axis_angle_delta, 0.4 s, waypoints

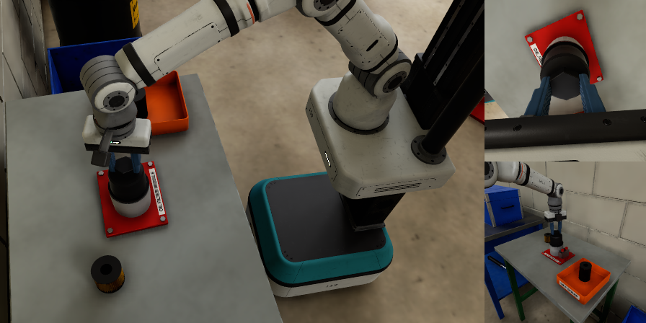R 664 186 156, 0 0 -100, 98 -20 0, 35. Camera 605 702 906, -19 -54 -82, -98 20 10

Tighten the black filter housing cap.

position: 0.0 -0.1 0.1; rotation: -0.02 0.01 -1.00 35.8; gripper: 4.9
